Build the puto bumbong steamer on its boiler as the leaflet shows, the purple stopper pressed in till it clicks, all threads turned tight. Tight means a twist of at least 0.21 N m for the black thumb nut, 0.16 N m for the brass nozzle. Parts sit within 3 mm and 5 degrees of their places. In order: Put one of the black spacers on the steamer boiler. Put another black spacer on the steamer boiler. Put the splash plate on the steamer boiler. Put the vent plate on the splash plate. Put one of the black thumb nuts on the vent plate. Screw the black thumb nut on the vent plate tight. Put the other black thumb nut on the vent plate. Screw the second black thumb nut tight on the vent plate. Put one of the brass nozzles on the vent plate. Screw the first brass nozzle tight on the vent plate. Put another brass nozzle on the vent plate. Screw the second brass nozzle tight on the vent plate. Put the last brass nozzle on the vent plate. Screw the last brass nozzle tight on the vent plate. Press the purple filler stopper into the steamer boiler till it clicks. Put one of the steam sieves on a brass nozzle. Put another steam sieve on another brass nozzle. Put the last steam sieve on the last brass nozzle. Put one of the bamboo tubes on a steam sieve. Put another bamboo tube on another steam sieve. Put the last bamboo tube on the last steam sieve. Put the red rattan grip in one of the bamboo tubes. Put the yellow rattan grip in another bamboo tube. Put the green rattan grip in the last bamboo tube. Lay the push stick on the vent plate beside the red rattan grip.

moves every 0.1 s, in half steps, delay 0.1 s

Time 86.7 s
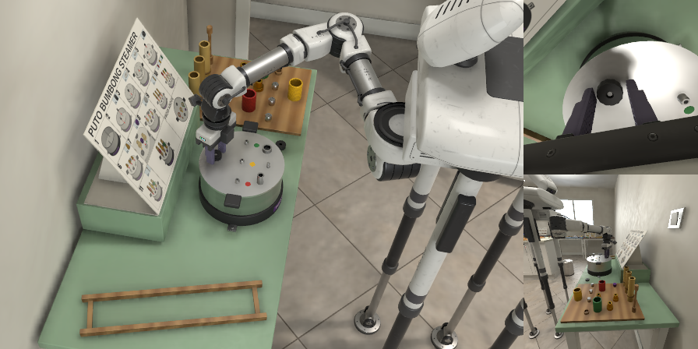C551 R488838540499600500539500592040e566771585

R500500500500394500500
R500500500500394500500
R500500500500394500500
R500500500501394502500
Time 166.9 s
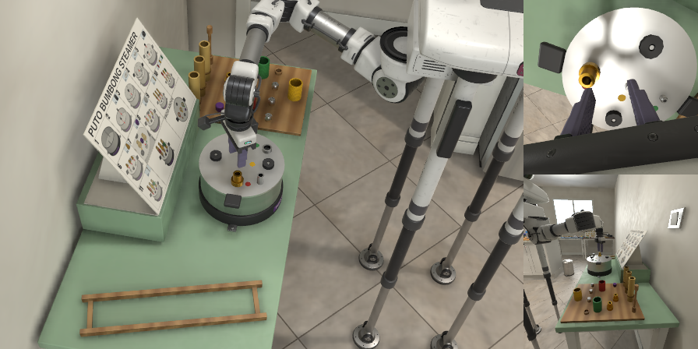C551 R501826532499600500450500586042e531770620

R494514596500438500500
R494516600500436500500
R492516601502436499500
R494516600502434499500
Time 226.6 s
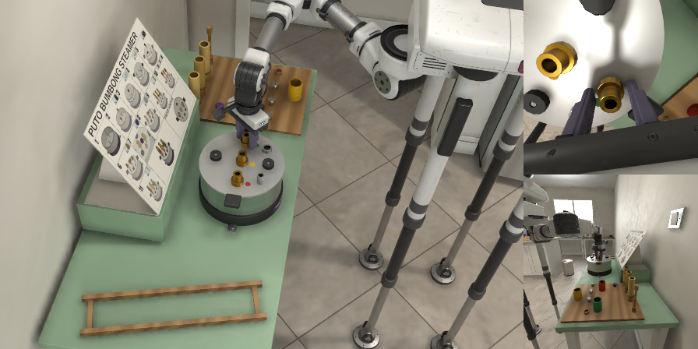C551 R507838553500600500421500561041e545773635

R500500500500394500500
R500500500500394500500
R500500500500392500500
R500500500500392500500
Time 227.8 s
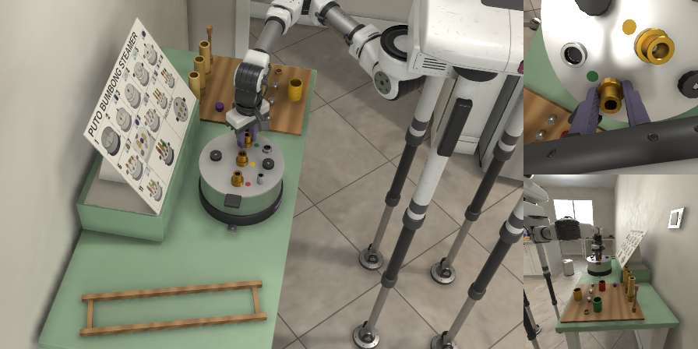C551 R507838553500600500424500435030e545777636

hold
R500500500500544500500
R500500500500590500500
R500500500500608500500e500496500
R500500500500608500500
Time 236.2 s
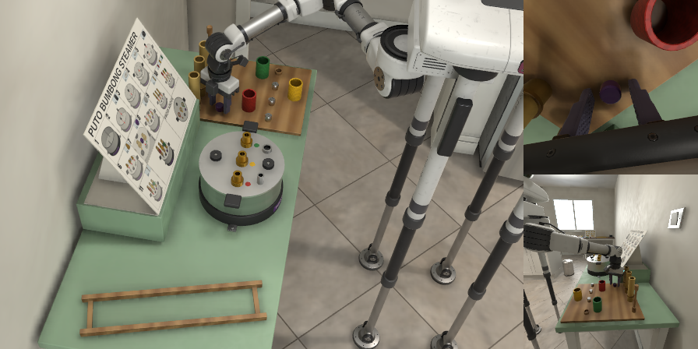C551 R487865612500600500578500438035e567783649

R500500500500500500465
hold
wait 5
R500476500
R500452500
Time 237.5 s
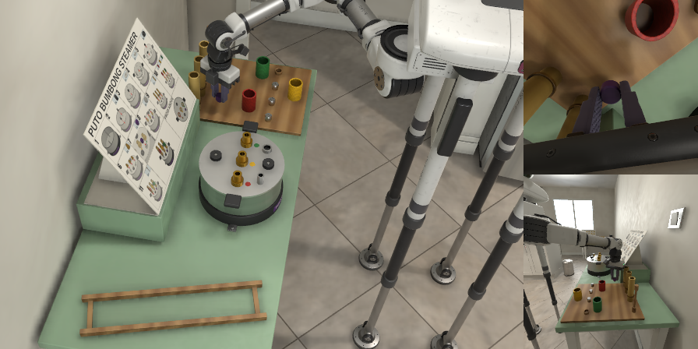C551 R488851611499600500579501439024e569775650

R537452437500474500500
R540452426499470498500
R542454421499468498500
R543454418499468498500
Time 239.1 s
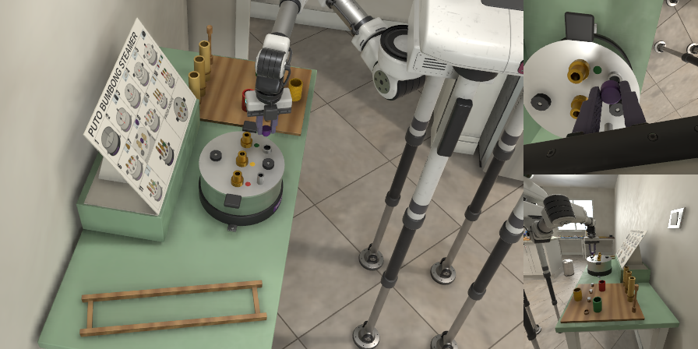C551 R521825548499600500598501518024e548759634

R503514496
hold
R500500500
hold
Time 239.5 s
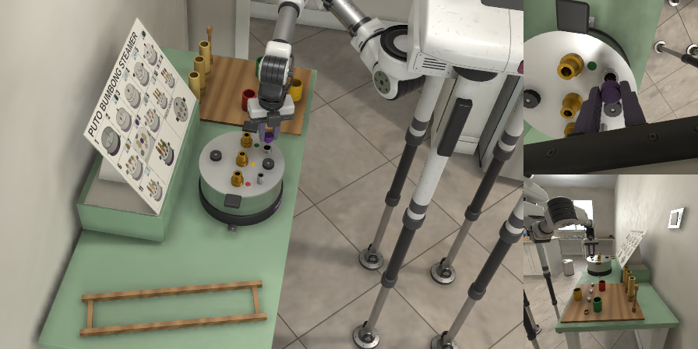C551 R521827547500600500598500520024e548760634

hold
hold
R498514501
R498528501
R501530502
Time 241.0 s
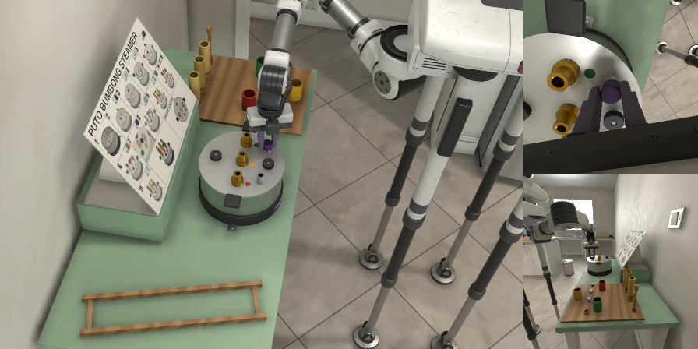C551 R521836548500600500598500520024e546764634

R500518500
R500524500
R500524500
hold
hold
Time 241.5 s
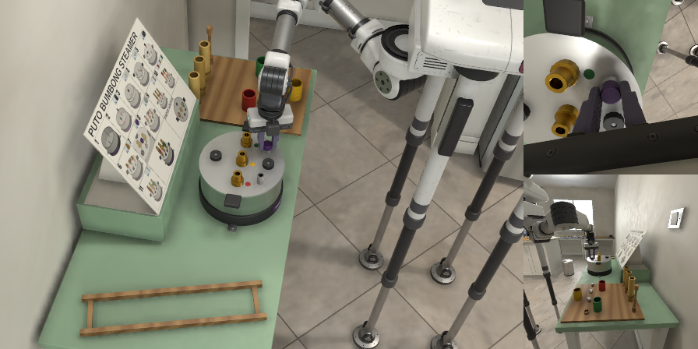C551 R521836548499600500598501520024e546764634

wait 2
R500514500e496514502
R500506500
R500500500
R500494500
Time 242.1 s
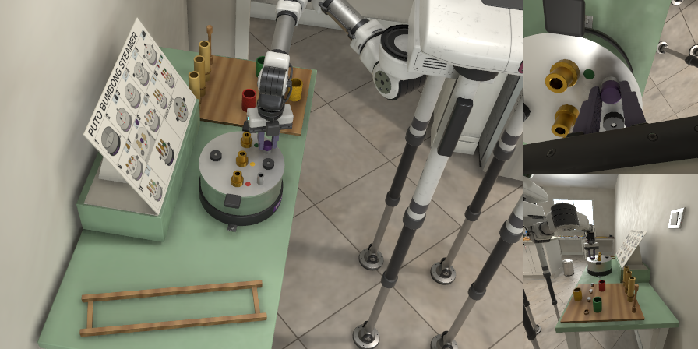C551 R521836548499600500598501520024e546765634

hold
hold
R500494500500500500520
hold
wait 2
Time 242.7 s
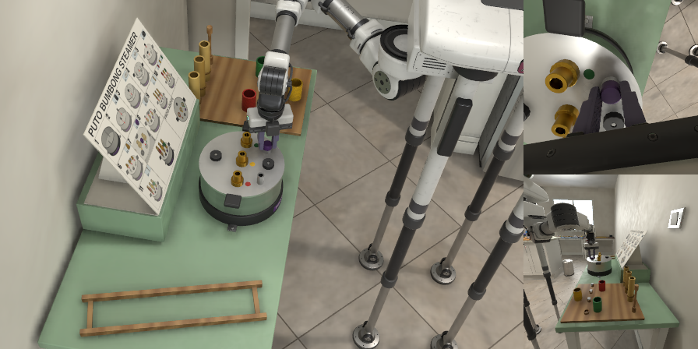C551 R521836548499600500598501520030e546765634

hold
hold
hold
hold
R501476502500498500500
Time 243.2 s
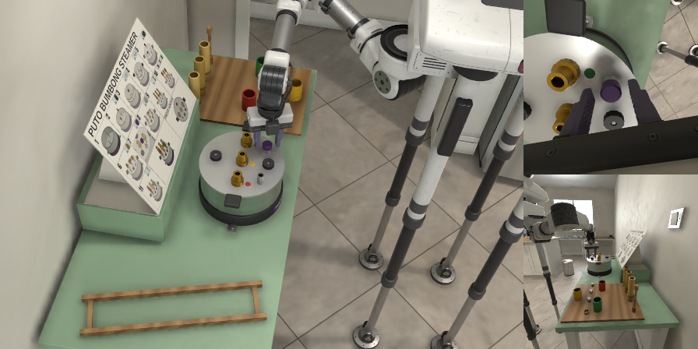C551 R521835548499600500598501520044e546764634

R499454507500496500497
R500456524500488500500
R502474541500478500500
R504494560500468500500
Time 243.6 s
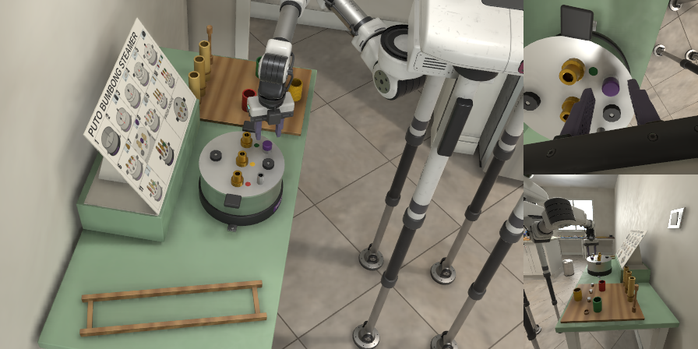C551 R521827553499600500596501529041e552762638

R504510575502460499500
R503520587502452499500
R502526594500448500500e585548549
R504534598500448500500
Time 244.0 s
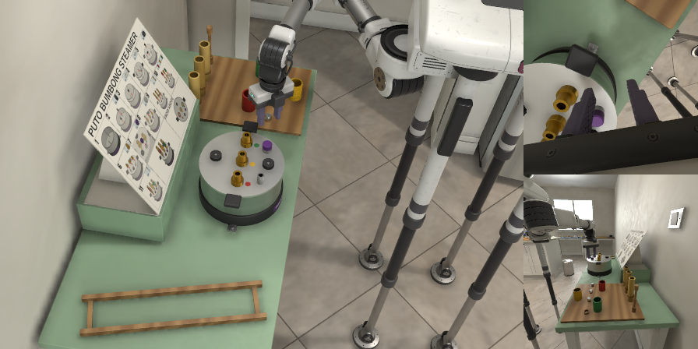C551 R522831571500600500581501559041e569769649

R505542595500448500500
R505554590500450500500
R504560584500454500500
R502560576501458502500
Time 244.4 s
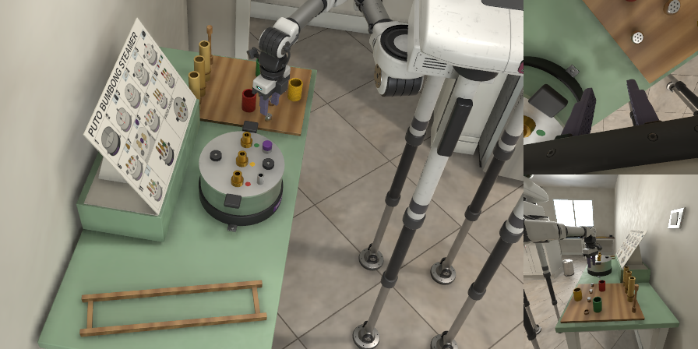C551 R523842591500600499554501584041e587779655

R502558565503464501500
R501554550503472501500
R500548538500478500500
R502538523500488500500
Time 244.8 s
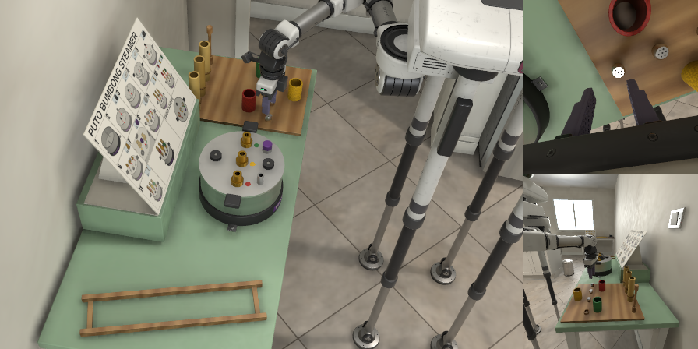C551 R524853602500600500534500594041e596784656

R501530511500496500500
R499516503
R500506500
hold
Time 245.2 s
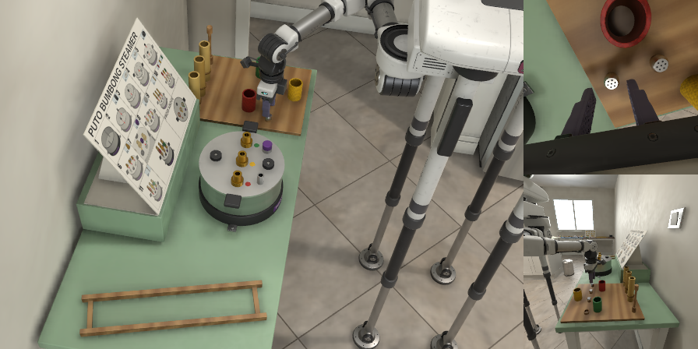C551 R524858604500600500532500595041e596786656

hold
hold
R500518500
R502534499
R502536499
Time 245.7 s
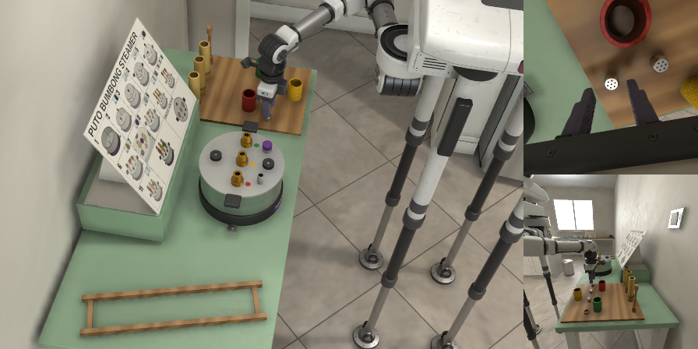C551 R524860604500600500532500595041e596788656

R500526500
R500514500
hold
hold
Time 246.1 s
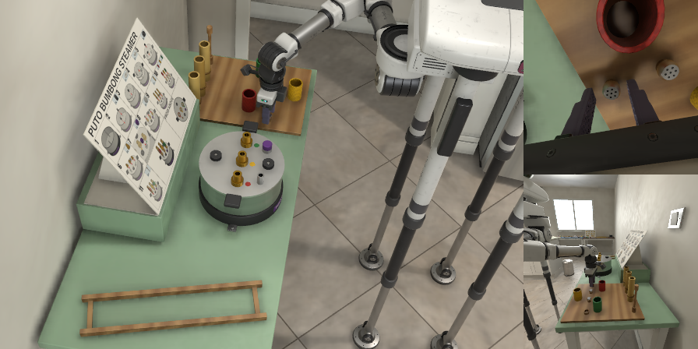C551 R524865604500600500532500595041e596789656

R500500500500498500460
hold
hold
hold
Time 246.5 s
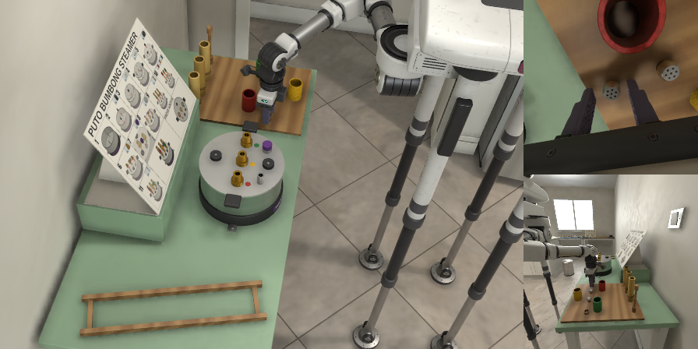C551 R524865604500600500531500595041e596789656

hold
hold
hold
hold
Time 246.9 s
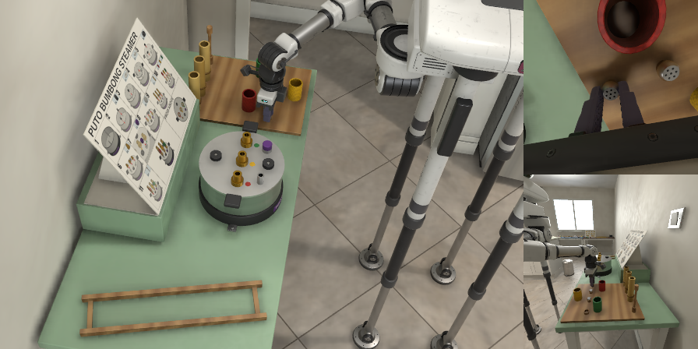C551 R524865604500600500531500595021e596789656

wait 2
R499476498e503494501
R498450492e501482502
R494432474500498500500
R489426452500494500500
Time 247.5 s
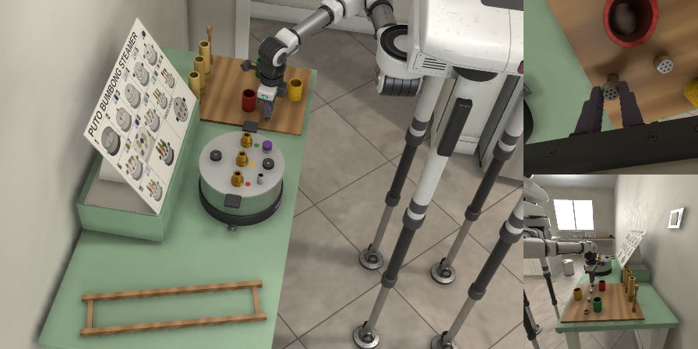C551 R523856601500600500531500595021e595786656

R484424437500492500500
R481424431500492500500
R481424427500492500500
R481428425500490500500
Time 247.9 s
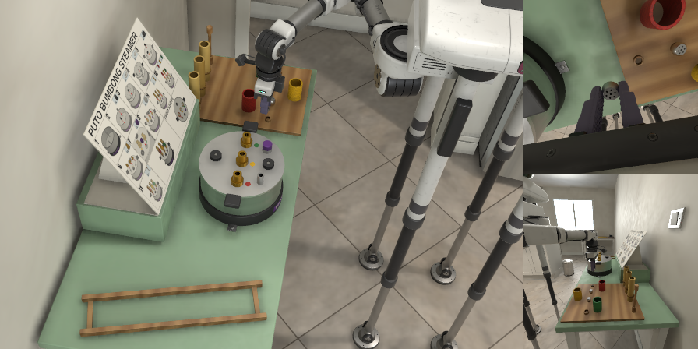C551 R520839587499600500525500597021e581777654

R478434420500490500500
R477442413499490498500
R477454407499490498500
R475464404500488500500e404478446
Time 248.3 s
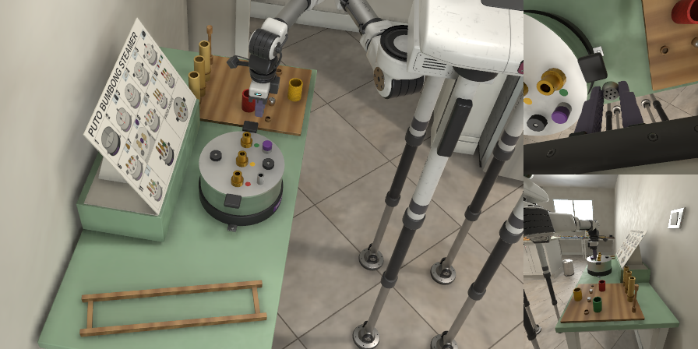C551 R515826568500600500518500598021e562769645

R474470402500488500500e405484438
R473476400500488500500
R474482397498488501500
R473486395498488501500
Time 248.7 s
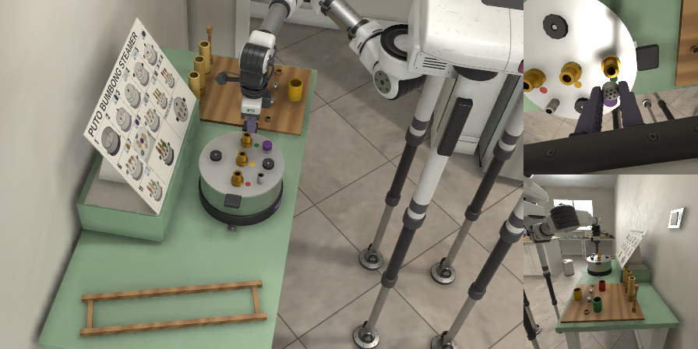C551 R509821546500600500508500600021e542765630

R472486398498488501500
R474486402501488502500
R478492415501490502500
R483500431498492501500
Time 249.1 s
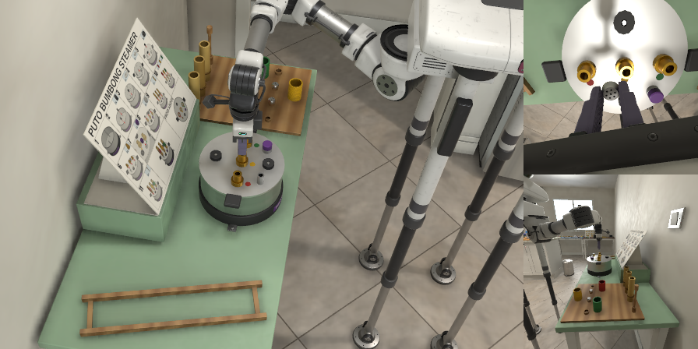C551 R503818525500600501500499600021e528762612

R489514459498494501500
R495522480
R497516495
hold
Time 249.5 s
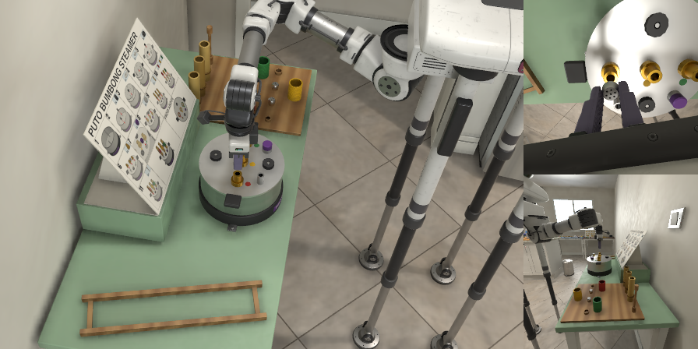C551 R502821519500600500497500600021e524764607

hold
hold
hold
R502512499
R502526499499500498500
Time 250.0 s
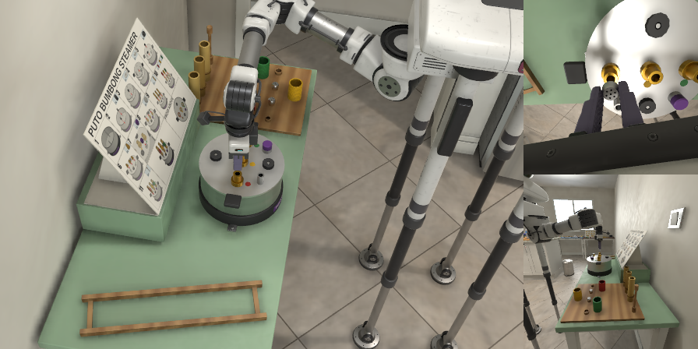C551 R502822519499600500497500600021e524764607

R502528499e496520502
R500522500e496520502
R500516500
R500514500
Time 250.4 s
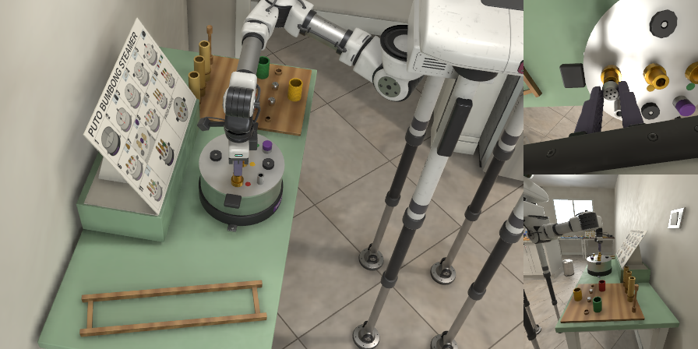C551 R502827519500600500497500600021e523768607

R500514500
R500512500
hold
hold
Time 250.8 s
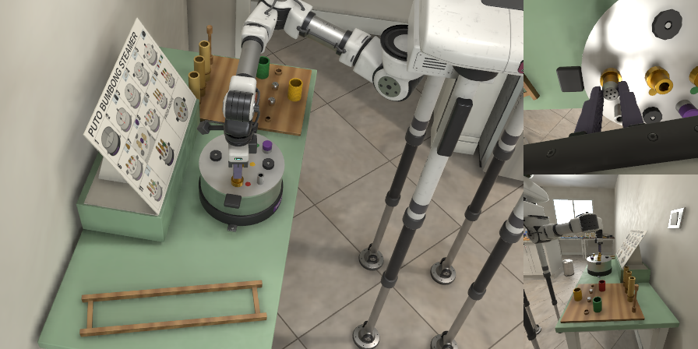C551 R502830519500600500497500600021e523769608

R500502500
hold
hold
R500502500500500500520
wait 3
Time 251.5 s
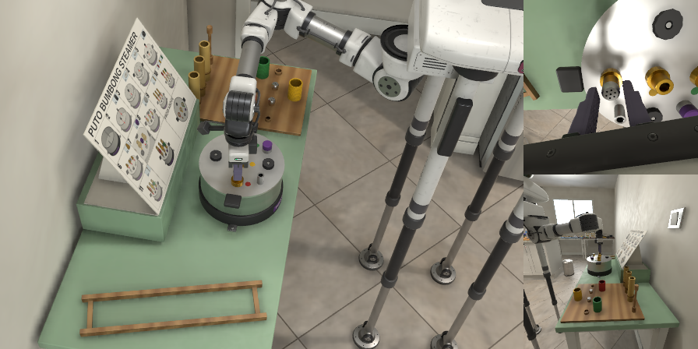C551 R502830519500600500497500600041e523769608

hold
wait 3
R502478504
R502458510
R507462530
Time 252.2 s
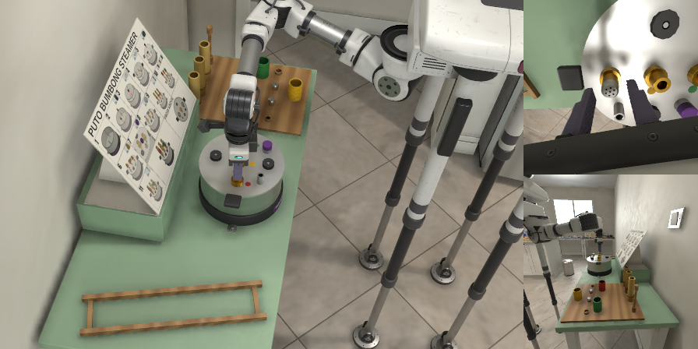C551 R502825520500600500497500600041e524766608

R514480553
R519492579
R523500597
R524506604
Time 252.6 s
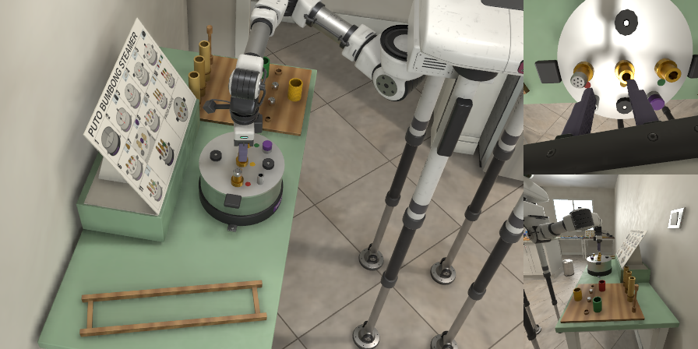C551 R506823536500600499497501600041e534765623

R525510605e577518583
R525512605
R526512603
R526518603
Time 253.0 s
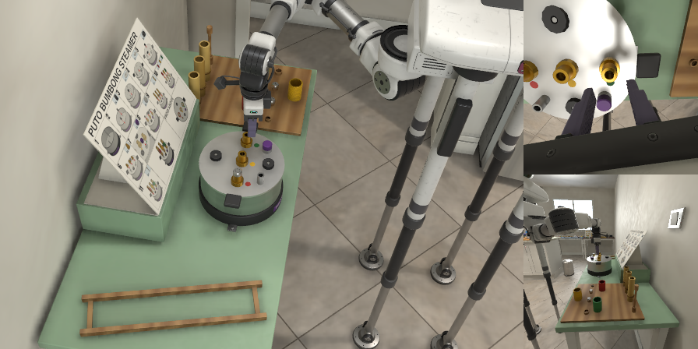C551 R512825559500600499497501600041e552769640

R525526601
R524534599
R523540597
R522546595
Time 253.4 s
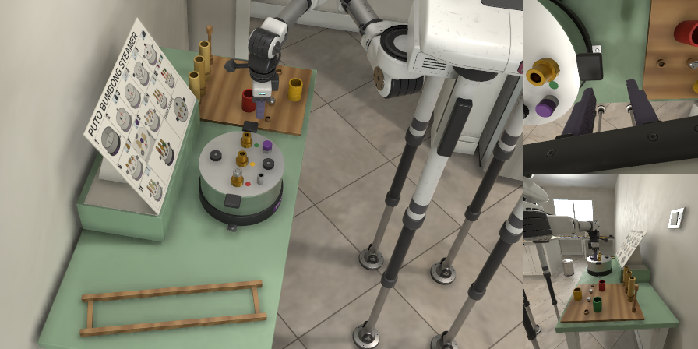C551 R517832580500600499497501600041e574775651

R522546595e595534528
R522546595e594536522
R522546594
R522546594
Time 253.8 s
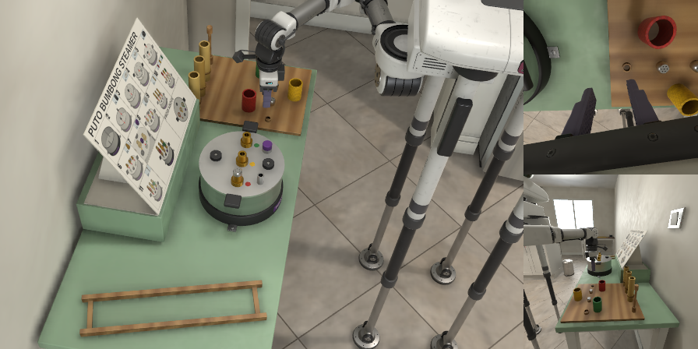C551 R522842601500600500497500600041e594782656

R521544592
R520544581501500502500
R515544566
R510538540
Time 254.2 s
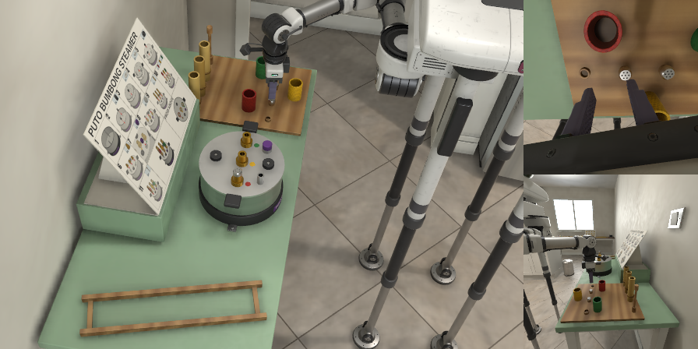C551 R526852619500600500497500600041e609786656

R504530518
R501518506
hold
hold
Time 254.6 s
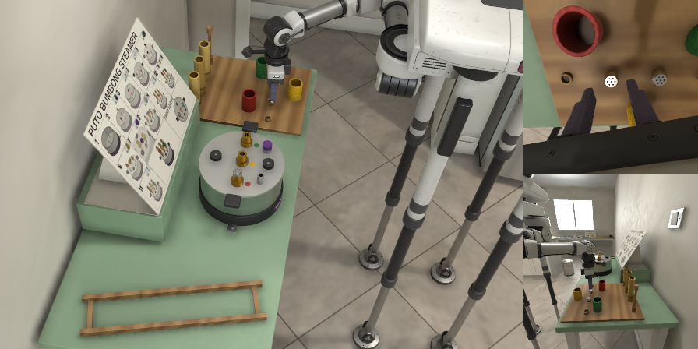C551 R527857621500600500497500600041e610788656

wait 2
R500520500
R498538501
R497540499
R499530498
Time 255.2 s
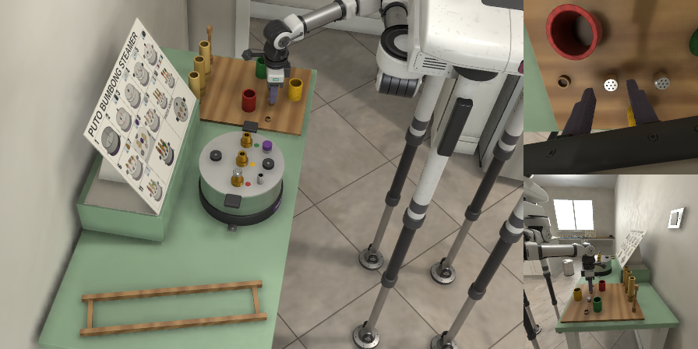C551 R527862621500600500497500600041e609791656

R502516499
hold
hold
R500500500500500500460
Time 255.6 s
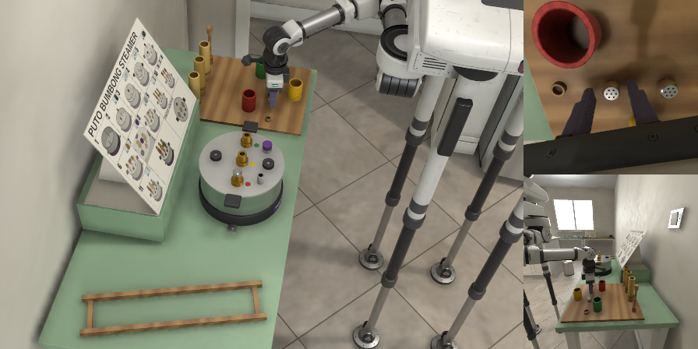C551 R527865621500600500497500600041e609792656

hold
hold
hold
hold
hold
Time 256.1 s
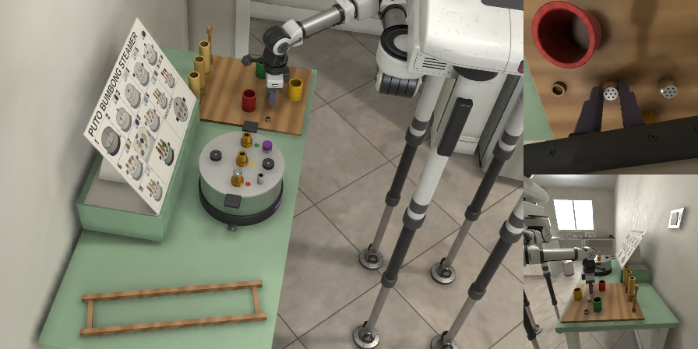C551 R527865621500600500497500600021e609792656

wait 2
R499478498e500496500
R498454490
R493440466
R485440443
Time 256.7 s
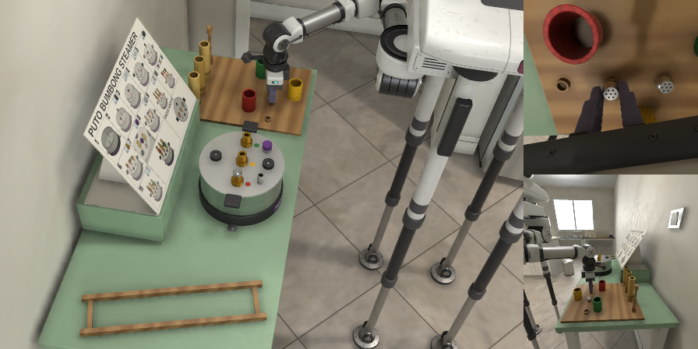C551 R526858619499600500497500600021e608789656

R481444427
R479446417
R479444413
R479444413
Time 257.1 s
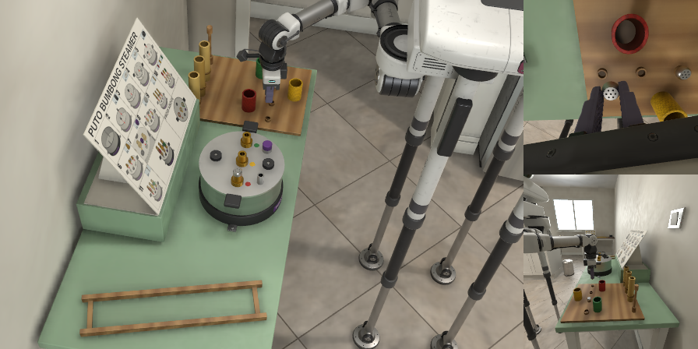C551 R522846603499600500497500600021e593783656

R479446413
R477448413
R477450413e409474472
R476452412e406478464
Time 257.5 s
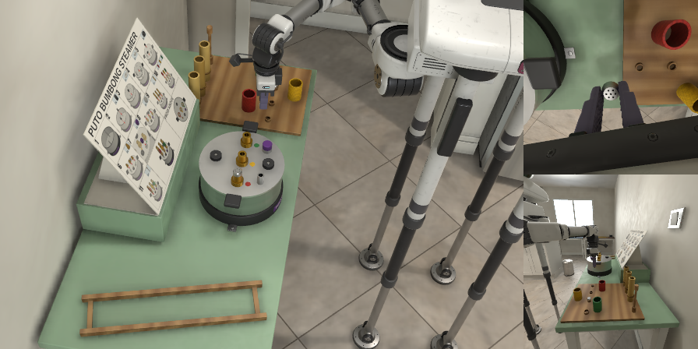C551 R517834584499600500497500600021e574776652

R477456407
R477460407
R476464405
R475468404
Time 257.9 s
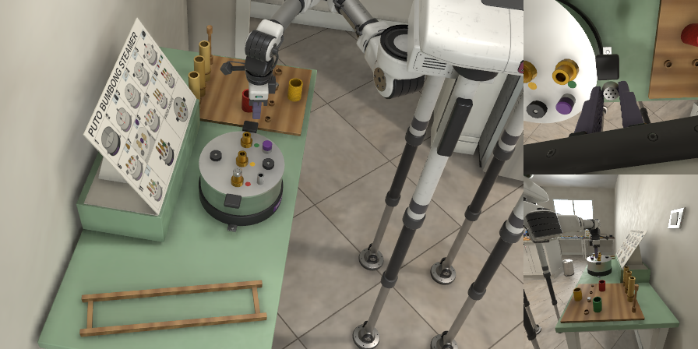C551 R512825564500600500497500600021e554770641

R475472404
R477476407
R480484419
R483496435500500500500
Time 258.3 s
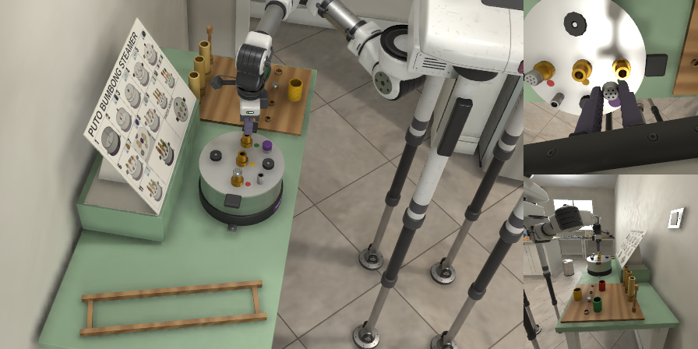C551 R507819543500600500497500600021e538764627

R490510460
R496520482
R497516495
hold
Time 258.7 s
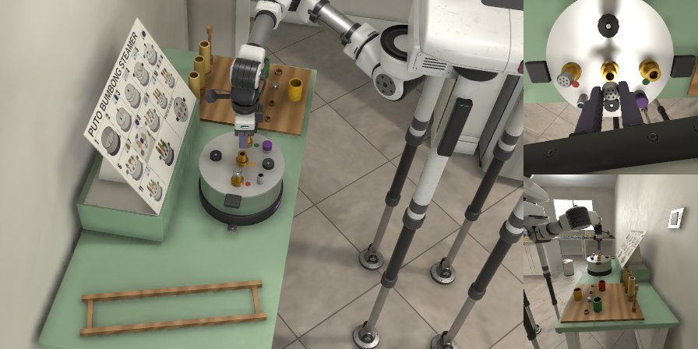C551 R505821536500600500497500600021e534765622

R500500500
hold
hold
R501514502
R501526502
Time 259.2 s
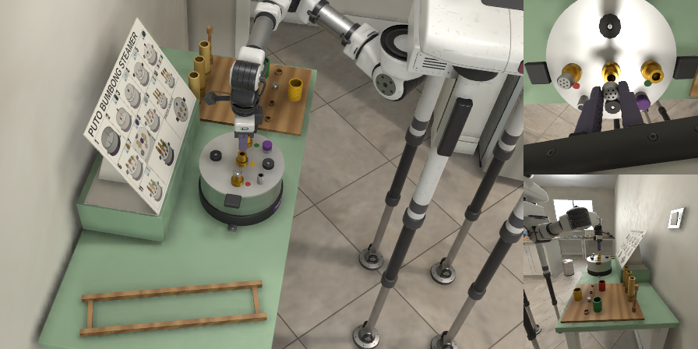C551 R505822536500600500497500600021e534765622

R500528500
R500522500
R500518500
R500514500e497518504
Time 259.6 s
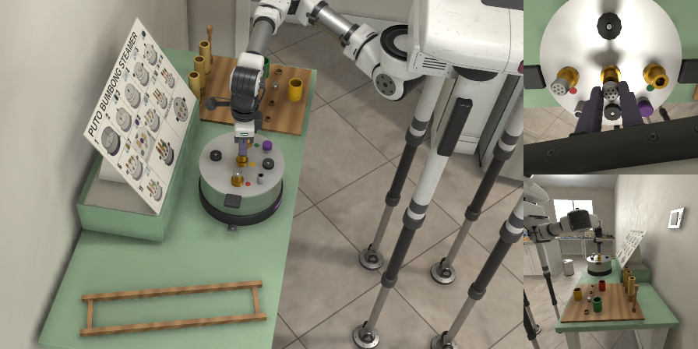C551 R505827536500600500497500600021e533768622

R500514500e497514499
R500514500
hold
hold
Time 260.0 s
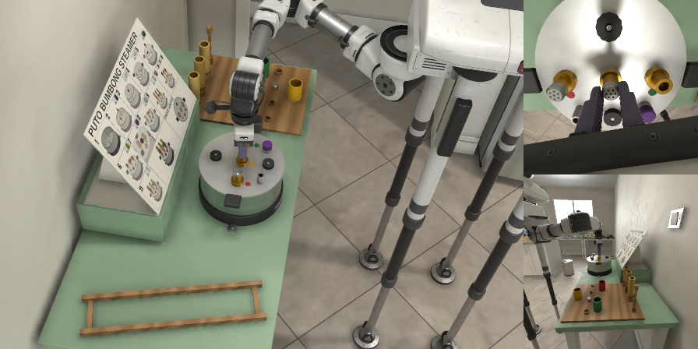C551 R505829536500600500497500600021e533770622

hold
R502504499499500498520
hold
hold
R500504500500500500500
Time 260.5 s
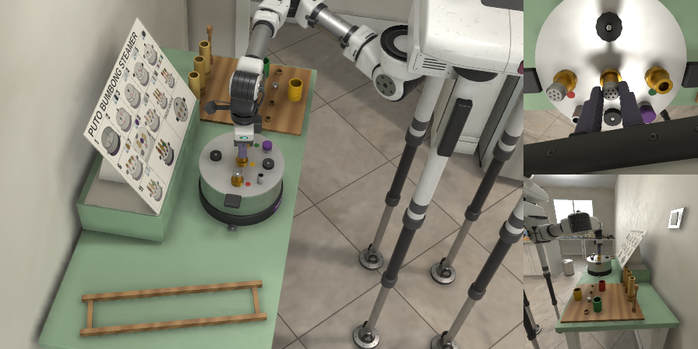C551 R505830536500600500497500600027e533770622

hold
hold
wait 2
R501478502
R502458508
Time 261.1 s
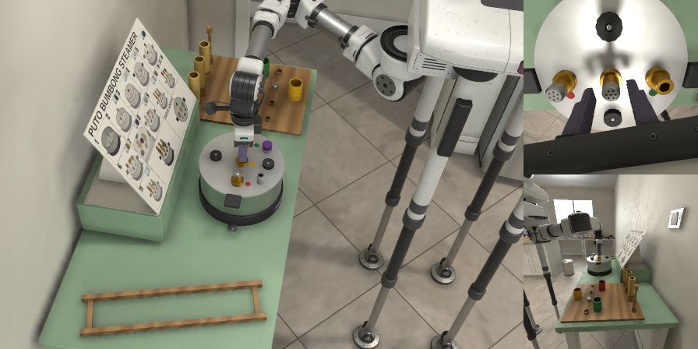C551 R505830536500600500497500600041e533769623

R507460530
R514478553
R519496577
R522506594
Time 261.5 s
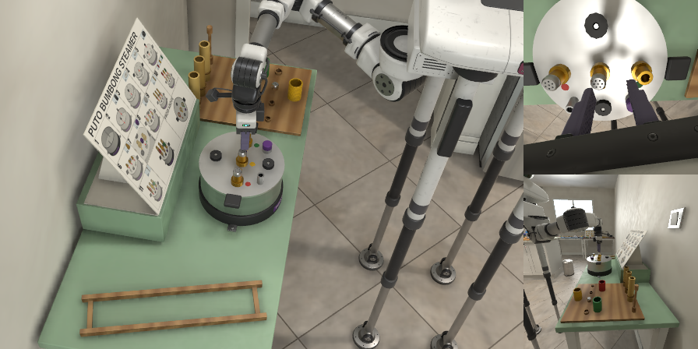C551 R507823544500600500497500600041e542767631

R526514603
R526522603e590528570
R525528601e593530562
R524532599e596530554
